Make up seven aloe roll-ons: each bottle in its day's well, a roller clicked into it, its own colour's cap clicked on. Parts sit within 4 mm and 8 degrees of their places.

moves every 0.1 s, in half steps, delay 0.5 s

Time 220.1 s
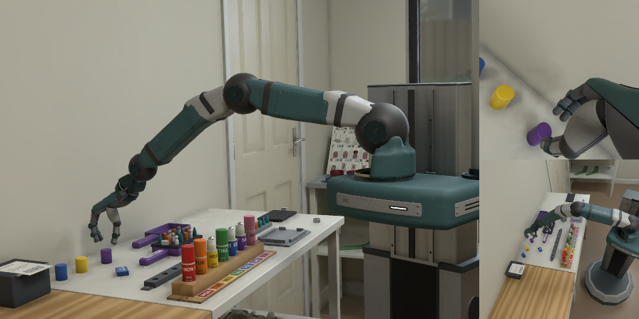C507 R404605678494600503411493546038t515520624i521573626m504573625e501508633

hold
hold
hold
R500500500502498499500t501505500i500494499m500496500
R500502500
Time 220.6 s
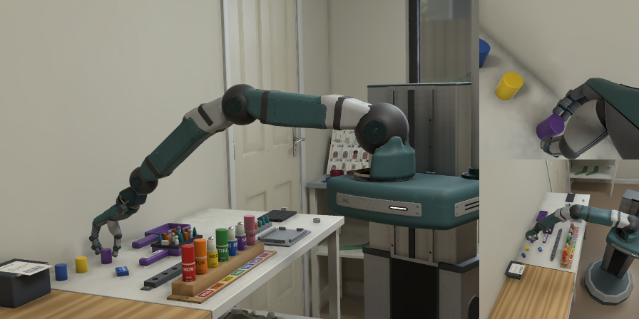C507 R404613679494600503411493546038t515520624i521573626m504573625e500515633

Rt500504500i500495500m500496500
Rt500503500i500497500m500496500
Rt500501500i500500501m500499500
Rt501508499i500496499m500498500
R499498498t501516496i500490497m501496499
R499484498t502522493i500486495m501494498
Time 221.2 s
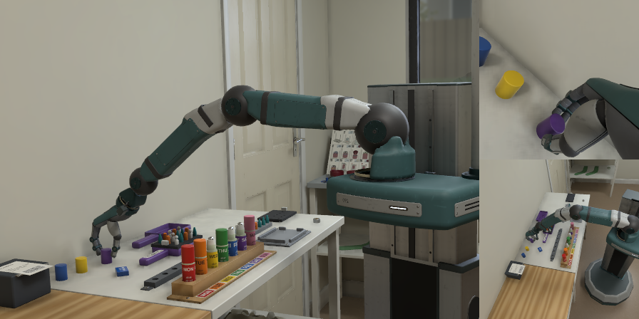C507 R404614679494600504411493545029t515524624i521568625m504569625e500516633

R500466500
R501438502t502521493i499484495m500494498
R506422500t502520494
R523418497500502500500t503520494
R548430496500504500500t503514496i499488497m500497499
